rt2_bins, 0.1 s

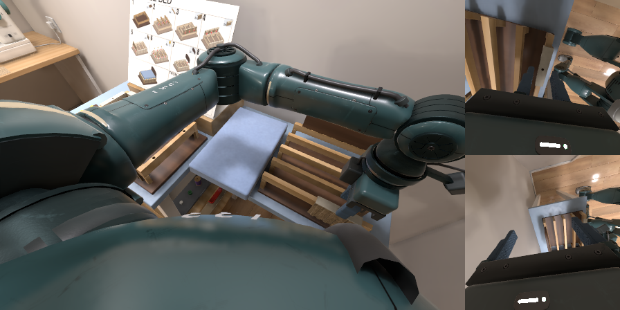R 548 -258 350, 0 -1 -100, -100 0 0, 110. L 345 -78 110, 0 0 -100, -100 2 0, 34. Base. Head 31 52. Camera 94 39 464, 53 32 -78, 52 -85 0

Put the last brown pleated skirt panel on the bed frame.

0 128 128 128 128 128 128 0 128 128 125 128 128 128 177 128 128 128 128 128
